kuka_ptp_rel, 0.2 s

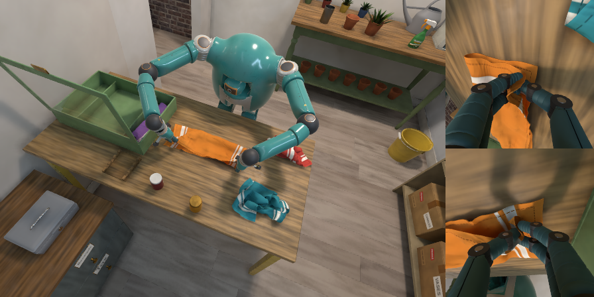R joints 92 56 -69 77 104 -97 140, 504 -212 31, -38 9 -92, -16 -99 -3, 0, tips 0 -7 146, 12 5 147, -12 2 145. L joints 98 55 -79 78 -66 88 39, 503 165 35, -37 -19 -91, 93 -7 -36, 0, tips 0 7 145, 12 -3 146, -12 -6 147. Torso joints 417. Base. Camera 1133 219 1021, -57 -14 -81, -36 93 9

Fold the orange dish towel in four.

R: PTP_REL {A1 0.14, A2 -0.22, A3 0.01, A4 -0.70, A5 -0.05, A6 -0.20, A7 -0.42}
R: GRIP(24.4)
R: SET_thumb({thumb_x 0.0, thumb_y -18.0, thumb_z 3.4})
R: SET_index({index_x 0.0, index_y 16.1, index_z 2.4})
R: SET_middle({middle_x 0.0, middle_y 15.1, middle_z 2.4})
L: PTP_REL {A1 0.08, A2 -0.18, A3 0.01, A4 -0.34, A5 0.01, A6 0.13, A7 -0.10}
L: GRIP(24.4)
L: SET_thumb({thumb_x 0.0, thumb_y 16.3, thumb_z 3.2})
L: SET_index({index_x 0.0, index_y -15.0, index_z 2.6})
L: SET_middle({middle_x 0.0, middle_y -15.0, middle_z 2.4})
